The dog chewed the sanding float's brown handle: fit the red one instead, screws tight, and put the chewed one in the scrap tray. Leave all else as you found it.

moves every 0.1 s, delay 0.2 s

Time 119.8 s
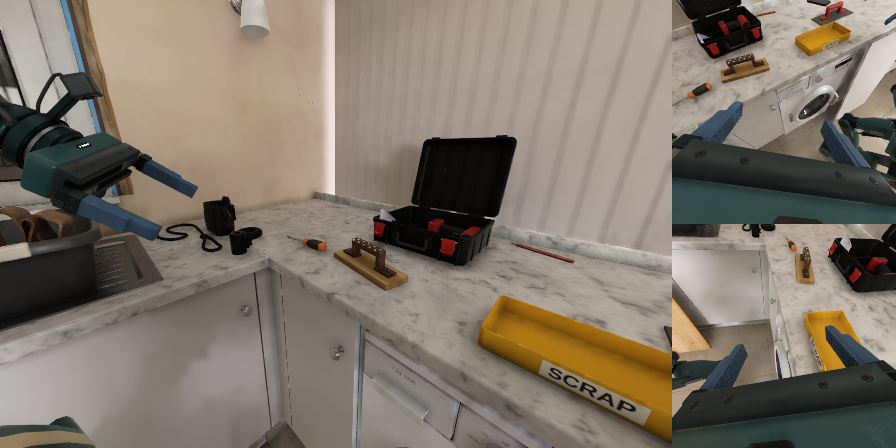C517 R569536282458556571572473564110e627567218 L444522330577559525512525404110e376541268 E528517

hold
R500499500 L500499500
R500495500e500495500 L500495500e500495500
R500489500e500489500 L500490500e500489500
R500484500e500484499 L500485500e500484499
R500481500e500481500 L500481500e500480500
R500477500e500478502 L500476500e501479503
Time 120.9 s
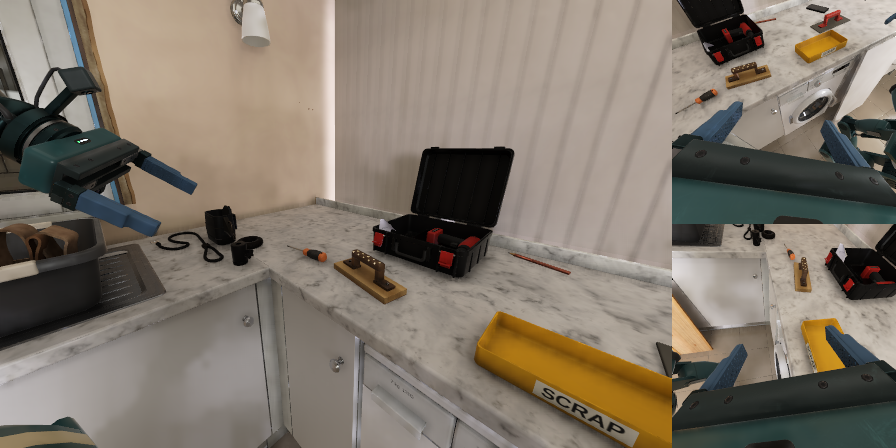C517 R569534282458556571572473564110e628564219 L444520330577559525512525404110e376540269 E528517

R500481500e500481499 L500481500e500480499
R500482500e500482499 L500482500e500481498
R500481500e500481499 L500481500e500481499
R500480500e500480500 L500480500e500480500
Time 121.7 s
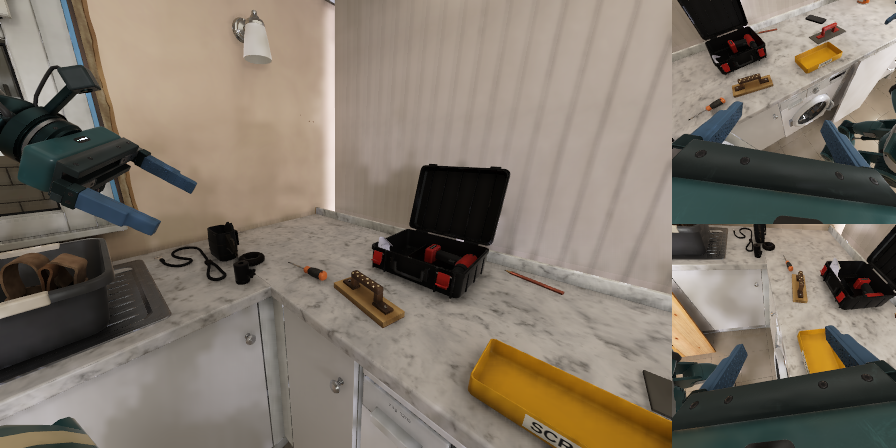C517 R569534282458556571572473564110e628565219 L444520330577559525512525404110e376541269 E528517

R500479500e500479500 L500479500e500478499
R500480500e500480500 L500480500e500479499
R500480500e500480500 L500480500e500479500
R500480500e500480500 L500480500e500480500
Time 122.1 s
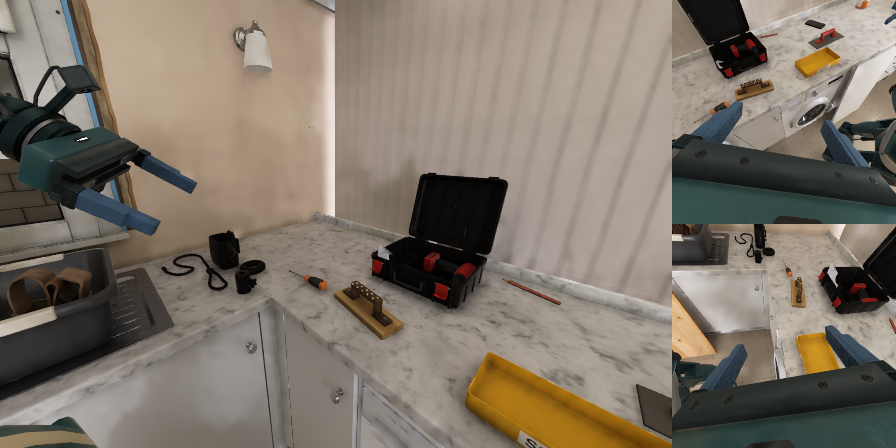C517 R569534282458556571572473564110e628565219 L444520330577559525512525404110e376541269 E528517

R500480500e500480500 L500480500e500480500
R500480500e500480500 L500480500e500480500
R500480500e500480499 L500480500e500480500
R500482500e500481498 L500482500e499479497
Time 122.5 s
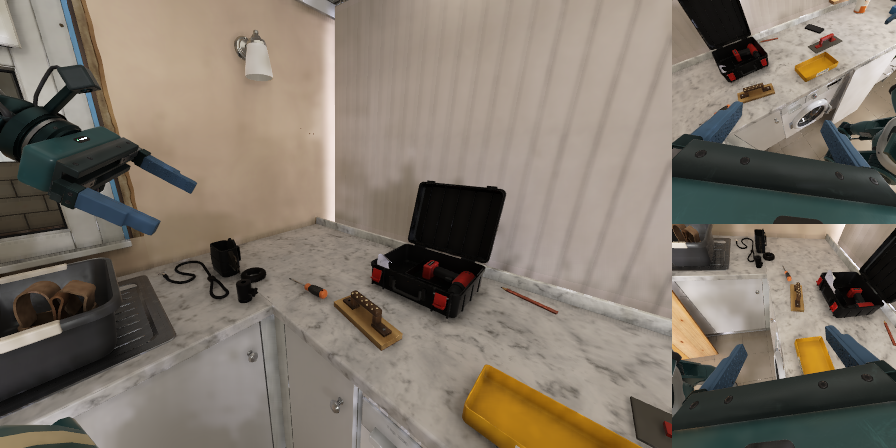C517 R569534282458556571572473564110e628565219 L444520330577559525512525404110e376541269 E528517

R500485500e500484496 L500485500e499479494
R500490500e500489497 L500490500e499485496
R500495500 L500495500e500494500
Le500499501
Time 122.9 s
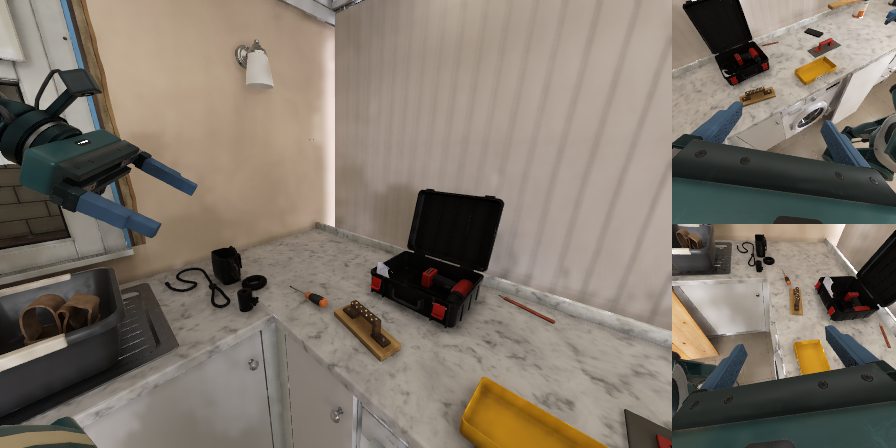C517 R569535282458556571572473564110e628566218 L444522330577559525512525404110e376541268 E528517

hold
hold
hold
E488508
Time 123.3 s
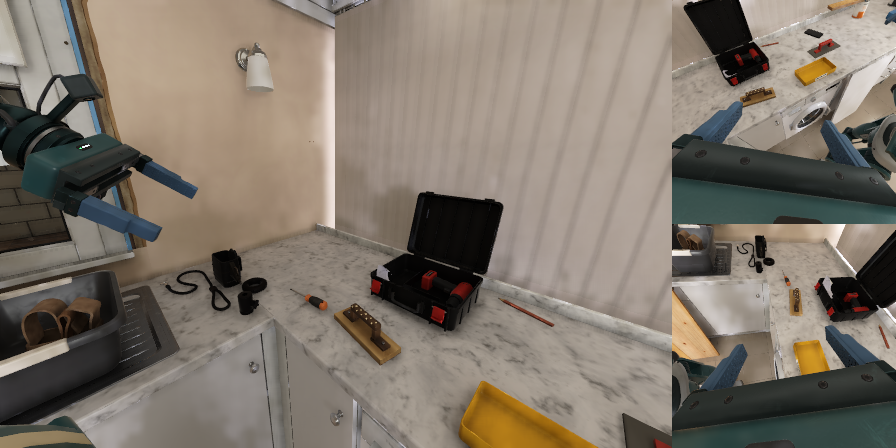C517 R569536282458556571572473564110e627567218 L444522330577559525512525404110e376541268 E528517

E461526
R500500500 E430547
E408561
E407562
E429547
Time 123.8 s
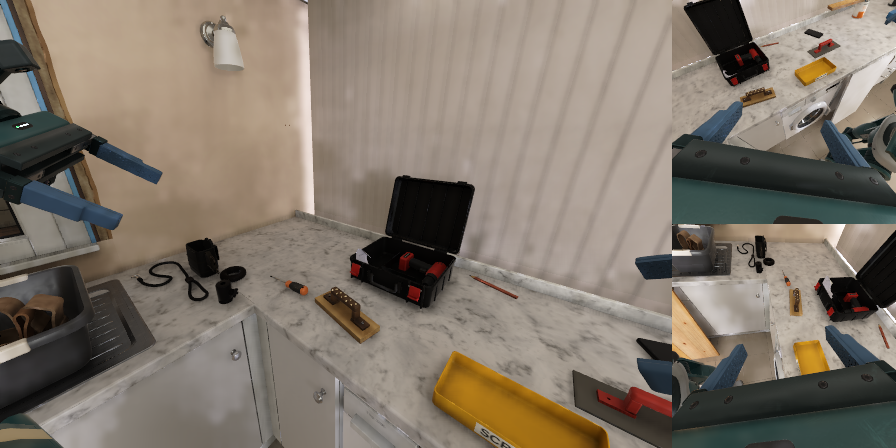C522 R561534291450556565563473572110e627565234 L431520322573559534524525406110e371539252 E520522

hold
hold
hold
hold
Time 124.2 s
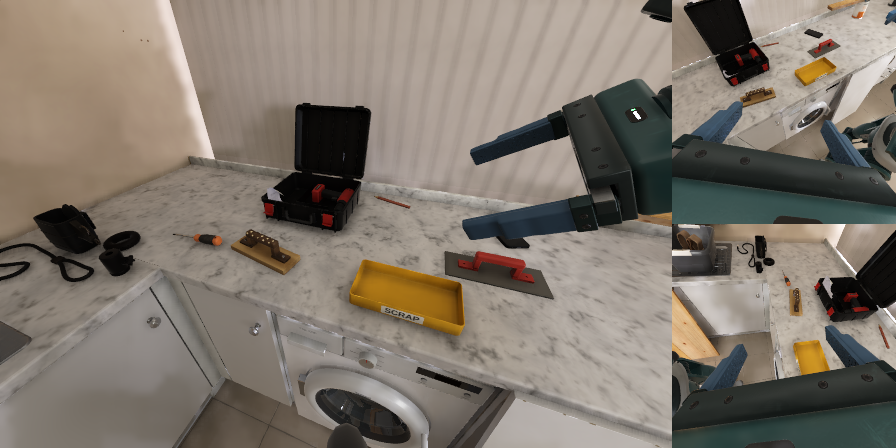C535 R536528308431556545536473589110e616559276 L402514295558559557554525419110e369533209 E501535

hold
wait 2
B502501503
B507504512
B515509524
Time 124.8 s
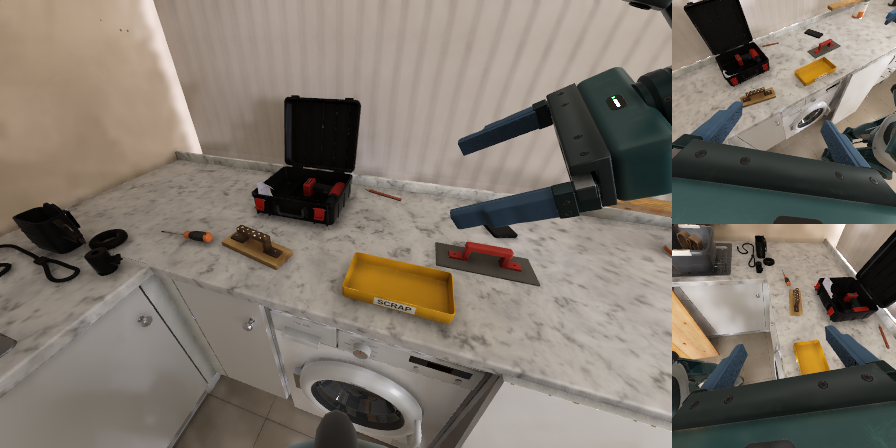C536 R534527309430556544534473590110e615558279 L401514293557559558555525420110e369533206 E500535

B522515537
B529520549
B535523559
B539526567
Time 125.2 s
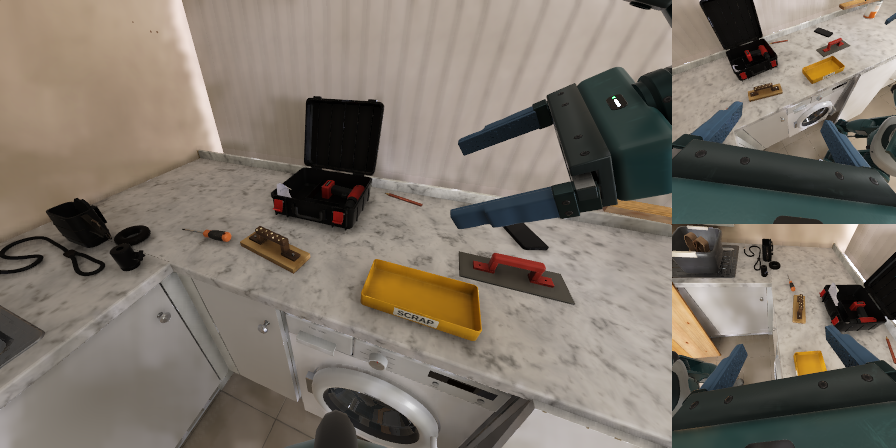C536 R534527309430556544534473590110e617558275 L401514293557559558555525421110e370533207 E500535

B542529573
B544531576
B545531576
B544530575
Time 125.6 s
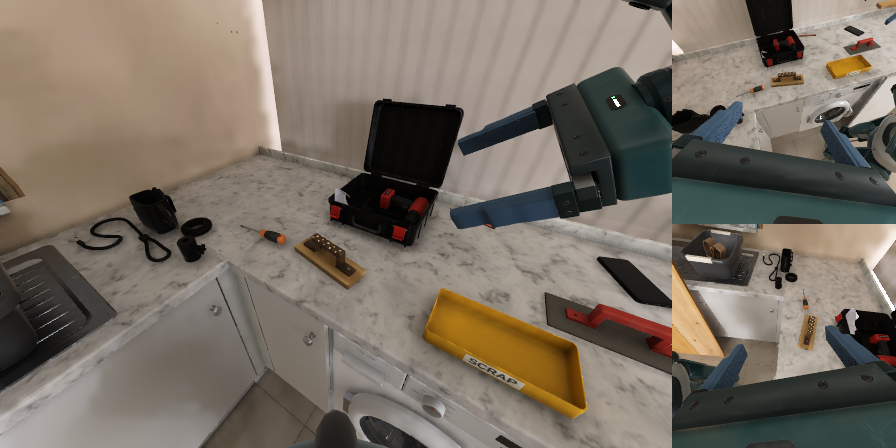C536 R534527309430556544534473590110e615558279 L401514293557559558555525420110e369533206 E500535

B541528570
B538526566
B533523558
B528519548
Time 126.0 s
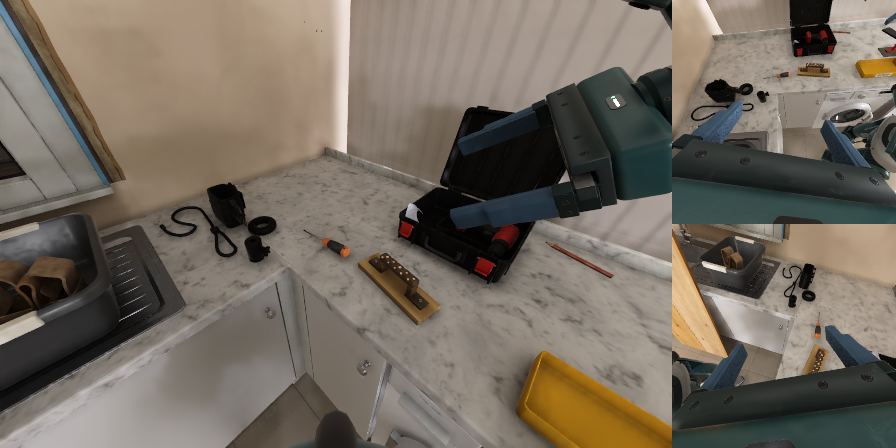C536 R534527309430556544534473590110e615558279 L401514293557559558555525420110e369533206 E500535

B522514536
B514509524
B506504512
hold
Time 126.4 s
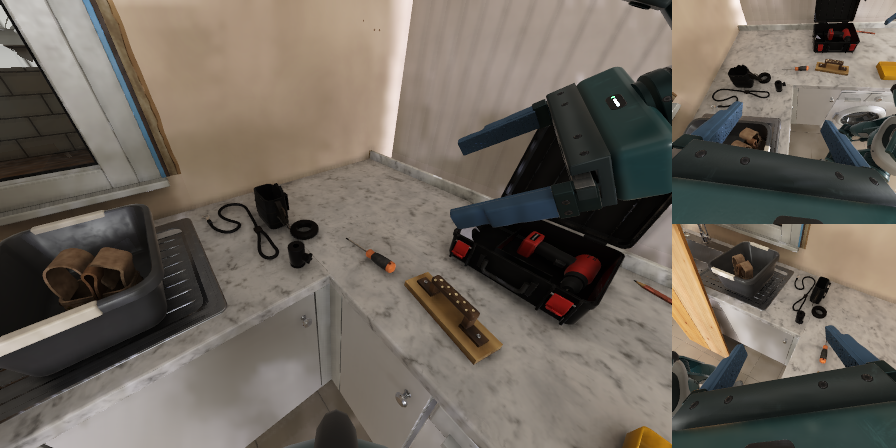C536 R534527309430556544534473590110e615558279 L401514293557559558555525420110e370533206 E500535

hold
hold
hold
hold
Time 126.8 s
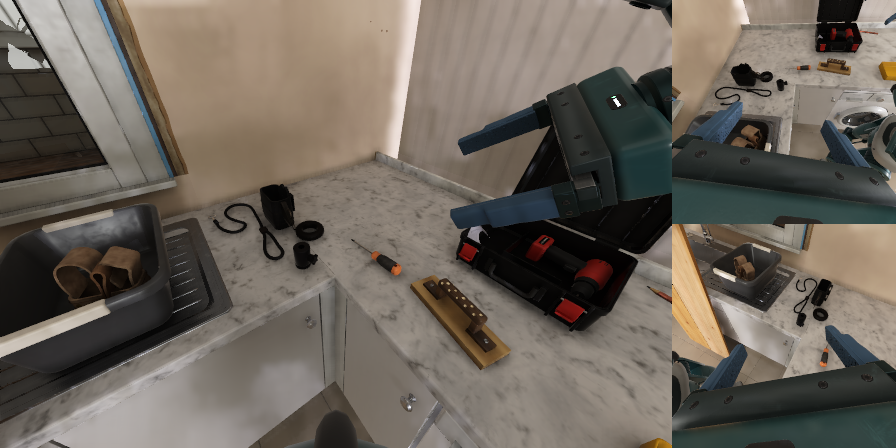C536 R534527309430556544534473590110e615558279 L401514293557559558555525420110e369533207 E500535

hold
hold
R499510521495503504460 L513515513487492496460
R497521542491506507460 L526531525474483491460
R497529551489508507460 L533537531470479490460
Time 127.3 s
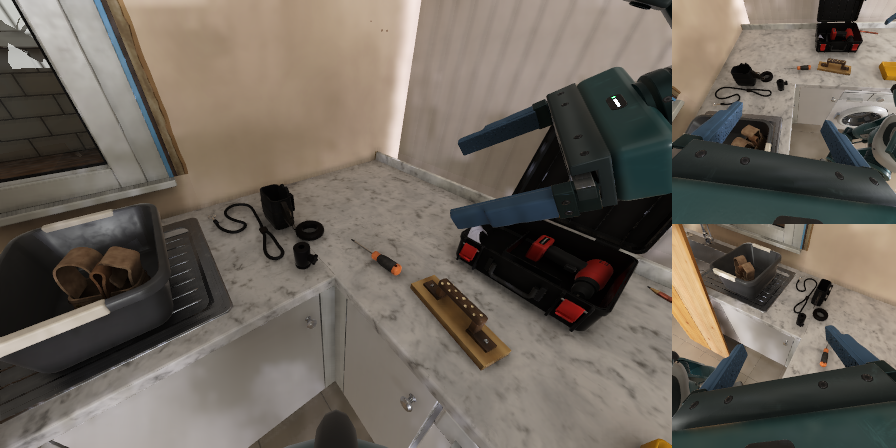C536 R534527309430556544534473590110e615558279 L401514293557559558555525420110e369533206 E500535

R497530548490508506462 L534535529472478492462
R497530543491508504500 L533533524476478493500
R498531540492508503500e495507501 L531531522479478493500e499543572
R498534540492509501500e488513505 L534530522481477493500e507540570
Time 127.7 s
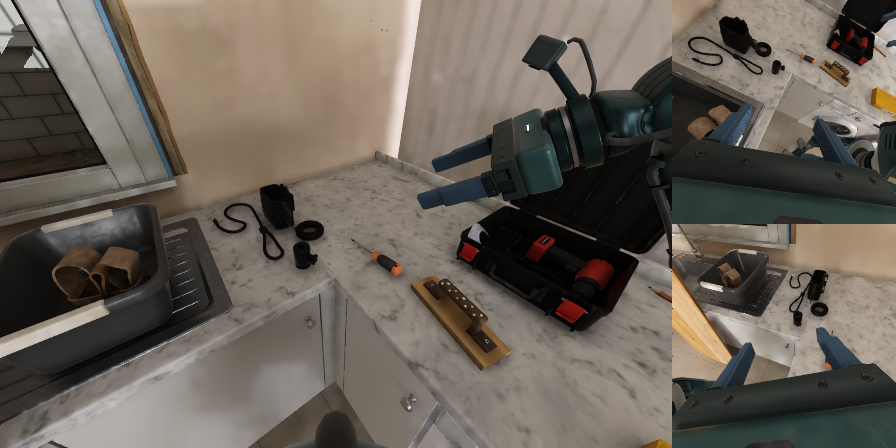C536 R532540330429556543546492588078e611568280 L415530306549574545579484441078e366535228 E500535

R499538541492509500500 L539528523482475494500e513526561
R498542540491508499500 L542530522484474494500
R499543539491509497500 L544529521485473493500
R499544536492509495500 L545527519487473491500
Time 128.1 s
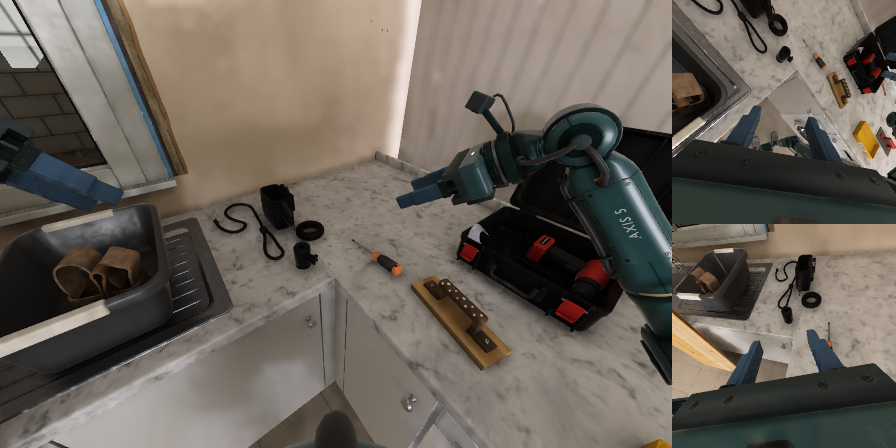C536 R531556347434561543557503582063e605573282 L431543316542582540591464479062e370548255 E500535

R499546535493508494500 L547526518489473490500
R500548534493507493500 L549525516491473488500
R501549532493507492500 L549523515492473486500
R501550529493507491500 L551520513492473484500
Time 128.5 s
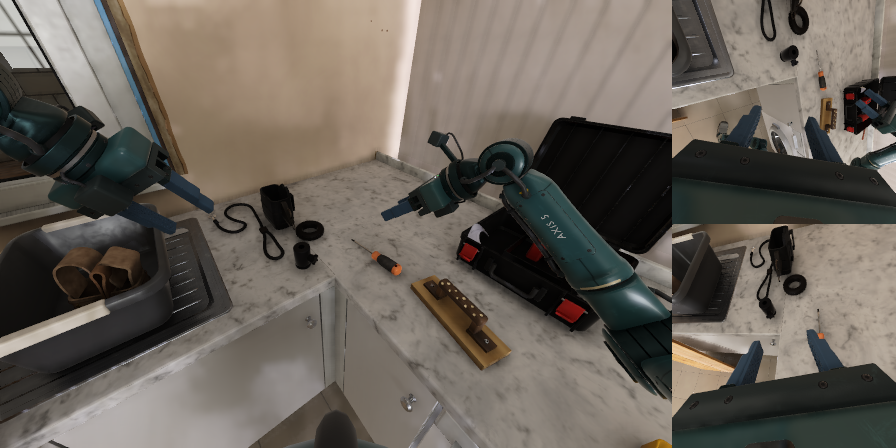C536 R531573361443570543565508575063e600575286 L448553323537584540587453517062e377552269 E500535

R502551528493507490500 L552518511493473482500
R503552527494506488500 L555516510493473479500
R504551525495505487500 L555514508493474477500e537529522
R503537516496503490500 L556511506492474473500e543535518
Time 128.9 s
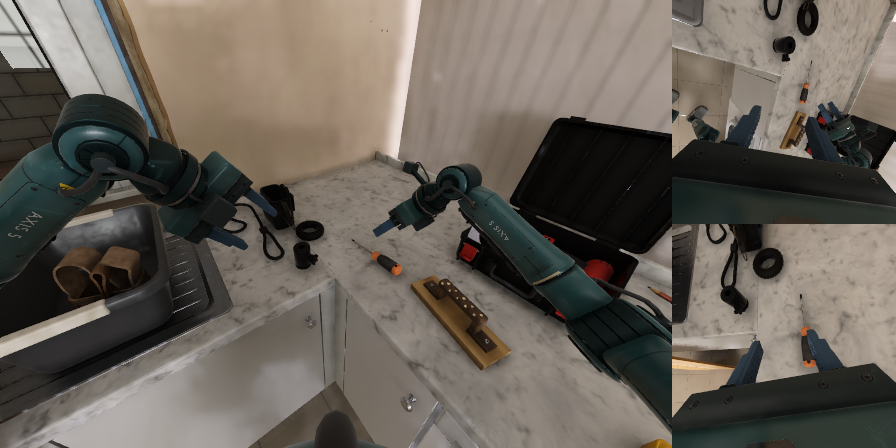C536 R531598375459583538574506567063e589576292 L473563329539579547555439556062e393561285 E500535

R502516507 L557509504491474470500
L540504501494482478500
L517501500497492490500
hold
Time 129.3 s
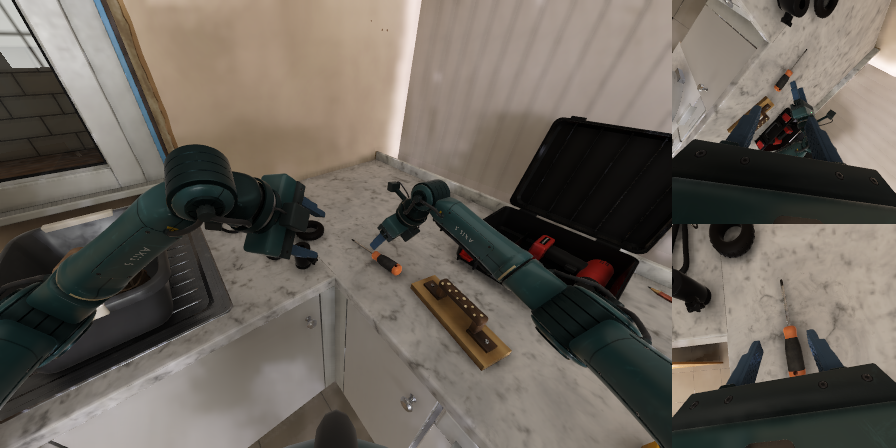C536 R532610380469588535576501565063e583575294 L495567332549569554510434575062e407572290 E500535

hold
hold
hold
hold
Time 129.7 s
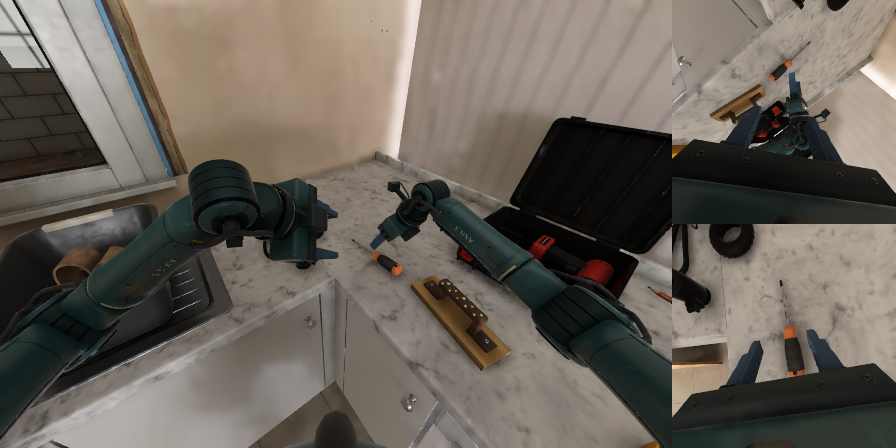C536 R532610380470588536576500565063e584575295 L499567332551566556499436577062e411574291 E500535

L500500500
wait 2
R511502491500502500500
R519503484
R515502487500501500500
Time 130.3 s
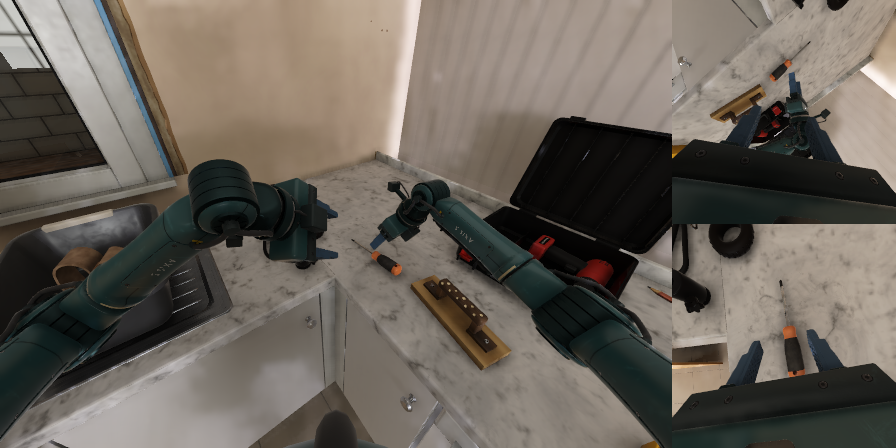C536 R533610380470588536577500564063e584575295 L499567332551566556499436577062e411574291 E500535

hold
hold
hold
R501500500
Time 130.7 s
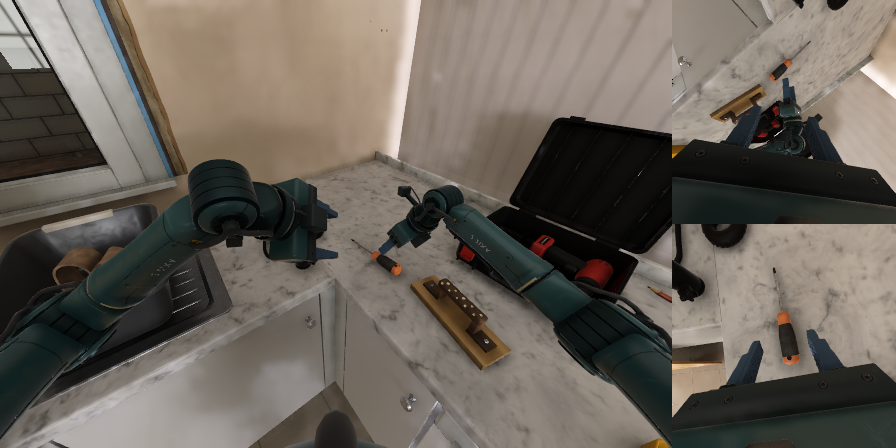C536 R538611376470588537578500563063e590577290 L499567332551566556499436577062e411574291 E500535

hold
hold
hold
R495516507500500500488
R491531513
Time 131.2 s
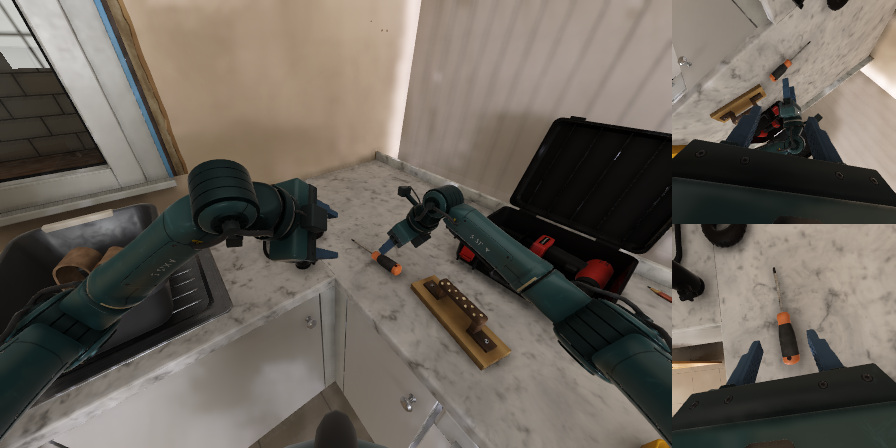C536 R538611376470588536578500563063e590577291 L499567332551566556499436577062e411574291 E500535

R488538515
R489533514
R491527511
R494520508
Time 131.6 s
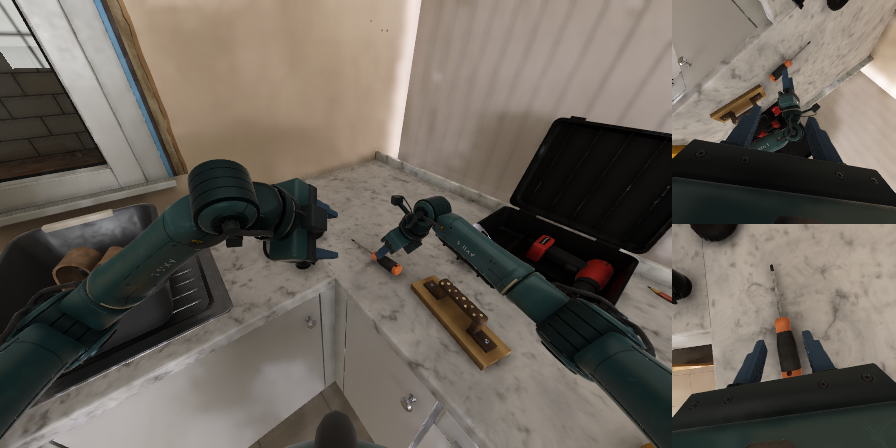C536 R535621380470588536578500563051e584579292 L499567332551566556499436577062e411574291 E500535

R497510504
R499503501
hold
R500500500500501500460
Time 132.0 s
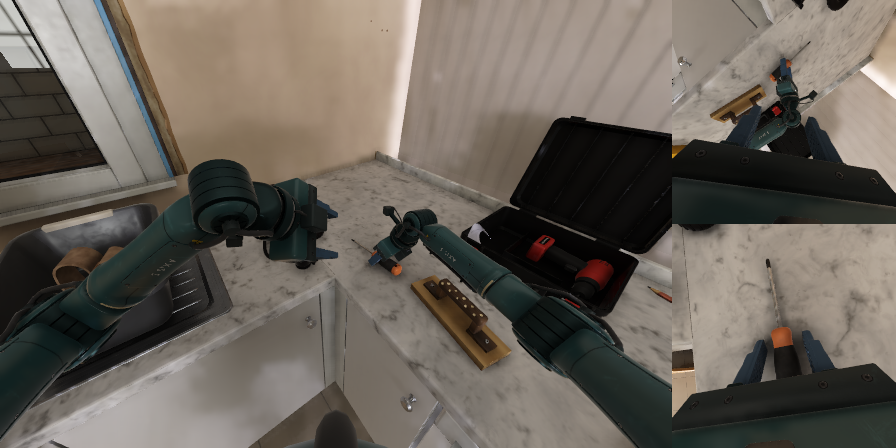C536 R532630383470588536578500563051e578580294 L499567332551566556499436577062e411574291 E500535

R500500500500501500460
R500500500500500500460
R500500500500500500460
hold
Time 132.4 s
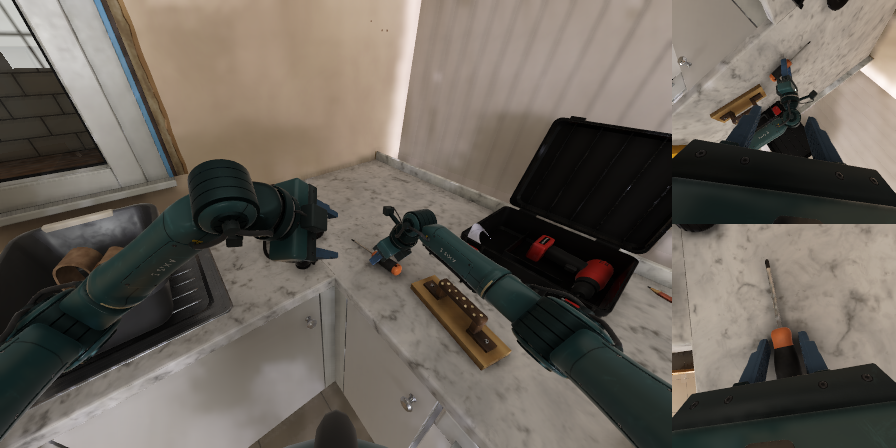C536 R532630383471588537578500562032e578580294 L499567332551566556499436577062e411574291 E500535

hold
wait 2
R499479498500502501500e504499500
R497459495499506504500
R494452489496515509500 L499500500
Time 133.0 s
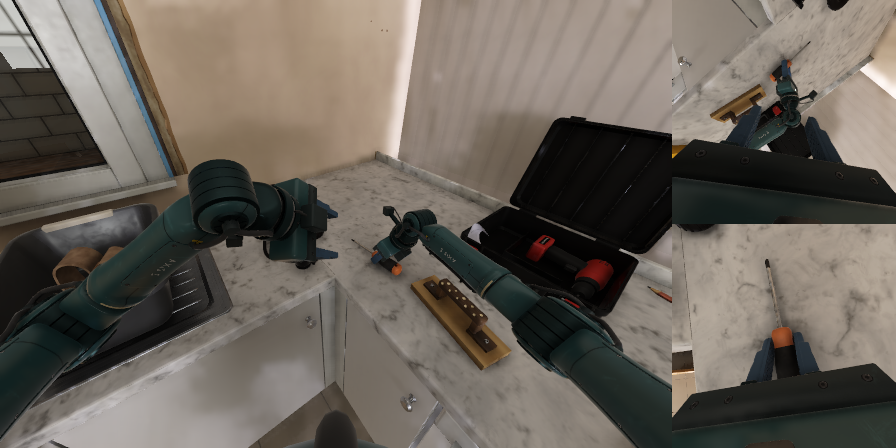C536 R532630383471588536578500562028e578580294 L499567332551566556499436577062e411574291 E500535

R490456483494525515500
R486463477492533520500
R484470474490537524500
R484476473489537526500
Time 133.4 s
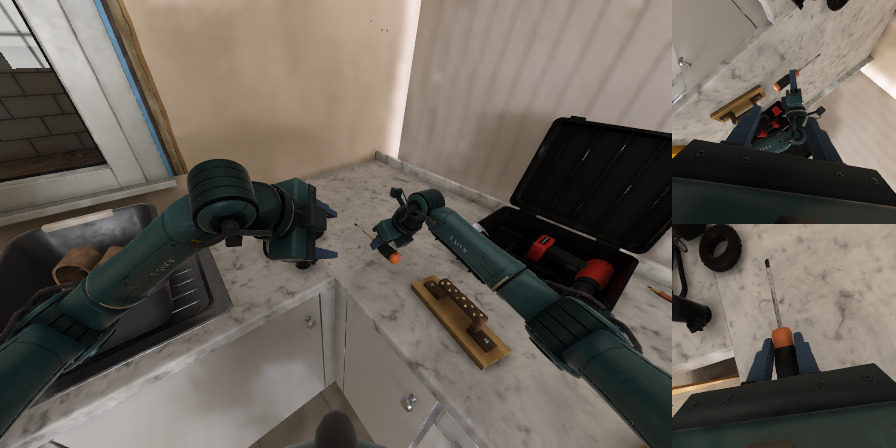C536 R529612379468586539589513543028e583580292 L499567332551566556499436577062e411574291 E500535

R483479472488537527500e495523484
R483480472487537528500e489525483
R483480472486537529500e485525484
R483480472485535530500e481524484
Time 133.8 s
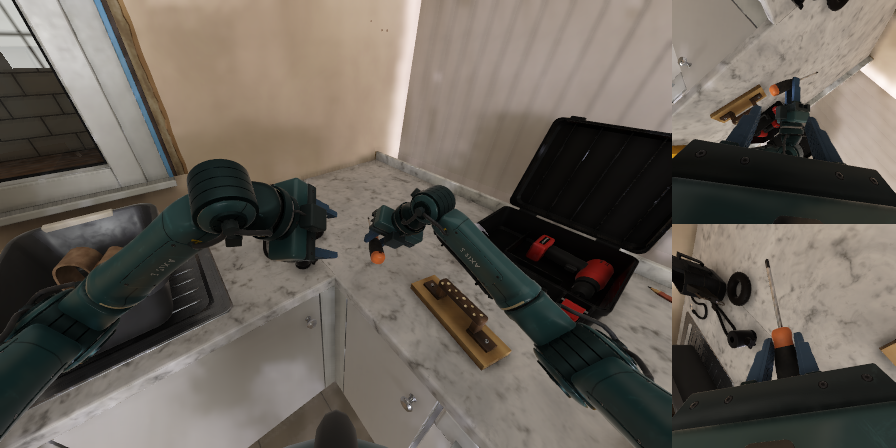C536 R521600366461579547583552481028e583590284 L499567332551566556499436577062e410574291 E500535

R483480472485534531500
R483480473485533531500
R485482475485530529500
R491488485490519519500
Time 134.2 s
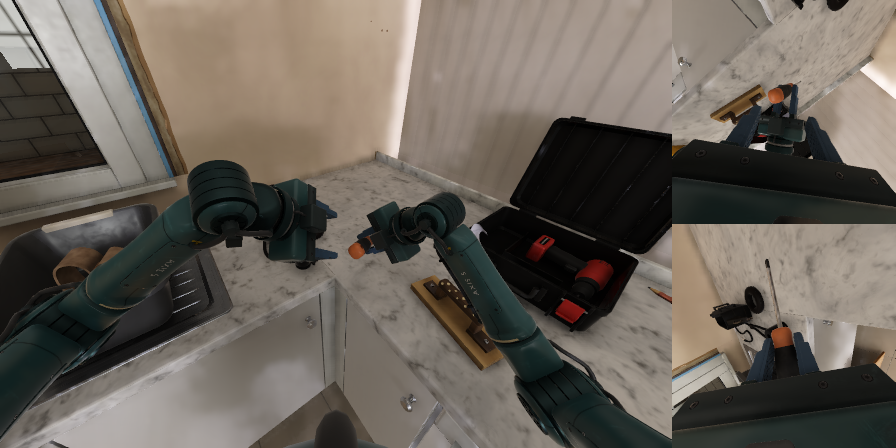C536 R515592355455572553540569439028e576599279 L499567332551566556499436577062e411575291 E500535

R496496495496507507500
L501500500
hold
hold
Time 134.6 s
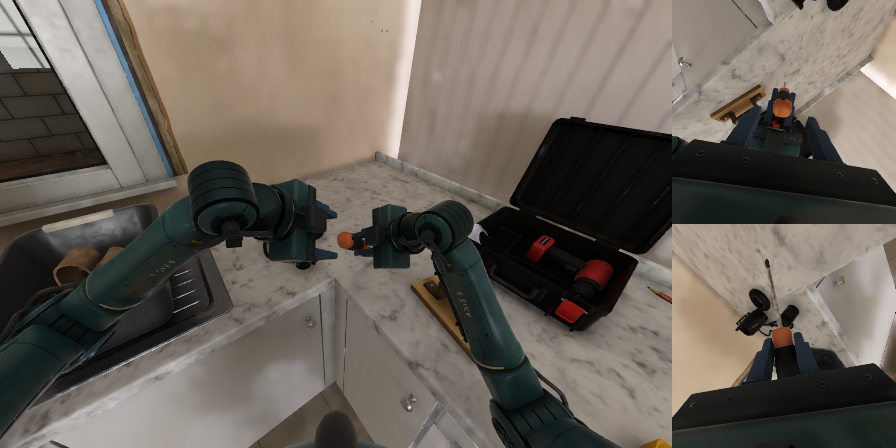C536 R511587349453567557500564423028e568604274 L499567332551566556499436577062e411575291 E500535

hold
hold
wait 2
L509513510501499500490
L517525519502499500500
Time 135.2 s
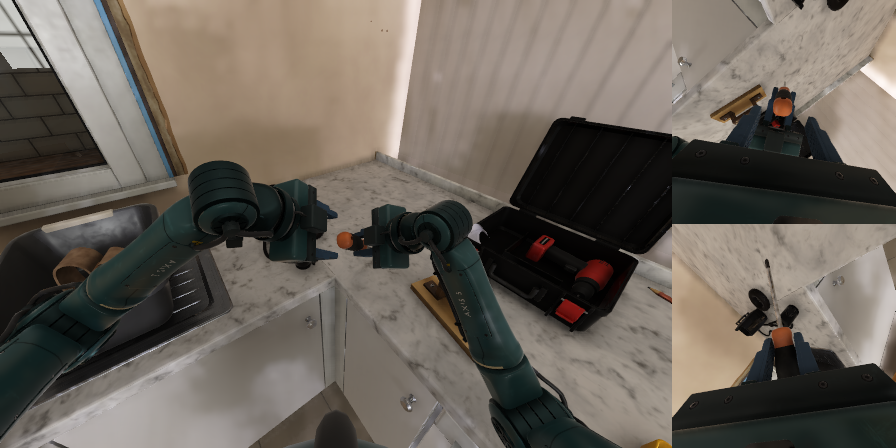C536 R511587349452568556501564423028e568604274 L499567332551566556499436577062e411575291 E500535

L519527521501499500500
L516521518
L513518515
L511516512
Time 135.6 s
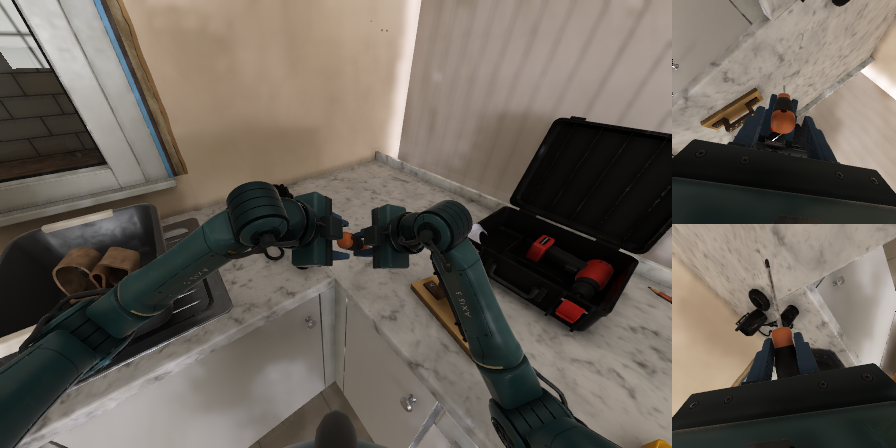C536 R511587349453568556501564423028e568604274 L505576339550565557498435576052e415578291 E500535

L507509508
hold
hold
L499499499501500500460
